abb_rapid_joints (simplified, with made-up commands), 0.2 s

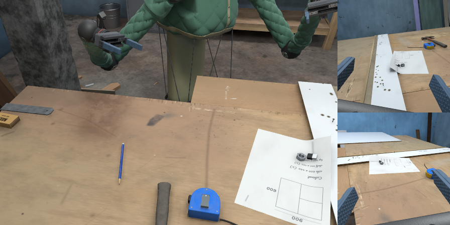R joints -28 32 71 129 107 -63 130, 400 -668 253, 93 35 -9, 36 -89 27, 110. L joints 28 23 -15 134 -127 60 -19, 682 68 297, 63 -77 -8, -75 -58 -32, 110. Torso joints 571. Camera 1306 -1093 732, -66 43 -62, 56 83 -1
T_ROB_R: MoveAbsJ [-28.1,31.7,70.9,128.9,107.2,-63.4,129.5], v10, fine, tool0;
T_ROB_R: g_MoveTo 110.0;
T_ROB_L: MoveAbsJ [28.0,22.9,-14.6,133.8,-126.9,60.5,-18.6], v10, fine, tool0;
T_ROB_L: g_MoveTo 110.0;
Set_torso [571.0];

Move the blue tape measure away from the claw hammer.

T_ROB_R: MoveAbsJ [-26.0,32.8,68.3,128.4,104.8,-64.3,123.3], v150, fine, tool0;
T_ROB_L: MoveAbsJ [28.0,22.9,-14.5,133.8,-126.8,60.4,-18.7], v10, fine, tool0;
